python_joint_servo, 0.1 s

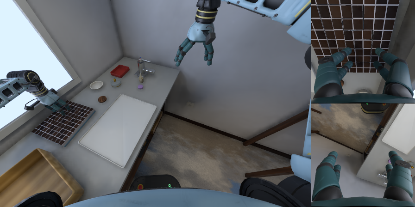R joints 126 28 -112 69 -60 98 127, 539 -182 1135, 0 0 -100, 0 100 0, 112, tips 19 -66 131, 19 66 131, -19 66 131, -19 -66 131. L joints 83 62 -94 56 -87 80 61, 516 526 866, -1 0 -100, 38 92 -1, 51, tips 19 34 131, 19 -34 131, -19 -33 131, -19 34 131. Torso joints 673. Base. Camera 130 -3 1367, 62 -4 -78, -5 -100 0
right.servo_j([2.198, 0.493, -1.960, 1.210, -1.043, 1.706, 2.216])
right.gripper.move(0.112)
right.move_thumb(0.019, -0.066, 0.131)
right.move_index(0.019, 0.066, 0.131)
right.move_middle(-0.019, 0.066, 0.131)
right.move_ring(-0.019, -0.066, 0.131)
left.servo_j([1.450, 1.086, -1.643, 0.980, -1.516, 1.398, 1.070])
left.gripper.move(0.051)
left.move_thumb(0.019, 0.034, 0.131)
left.move_index(0.019, -0.034, 0.131)
left.move_middle(-0.019, -0.033, 0.131)
left.move_ring(-0.019, 0.034, 0.131)
torso.move(0.673)
base.move(0.000, 0.000, 0.000)

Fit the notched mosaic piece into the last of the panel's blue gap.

right.servo_j([2.197, 0.493, -1.960, 1.209, -1.043, 1.706, 2.216])
left.servo_j([1.459, 1.092, -1.641, 0.987, -1.519, 1.410, 1.073])
left.gripper.move(0.052)
left.move_middle(-0.019, -0.034, 0.131)
left.move_ring(-0.019, 0.033, 0.131)
